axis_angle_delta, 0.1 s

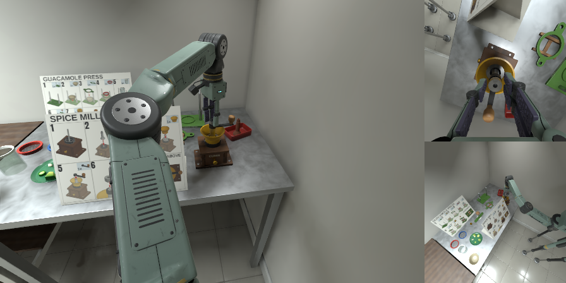R 845 -86 197, 0 0 -100, 92 39 0, 34. Base. Head -7 37. Camera 243 -11 542, 80 -10 -60, -12 -99 0

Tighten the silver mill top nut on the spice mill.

position: 0.0 0.0 0.0; rotation: -0.01 0.00 1.00 8.4
base: 0.0 0.0 0.0
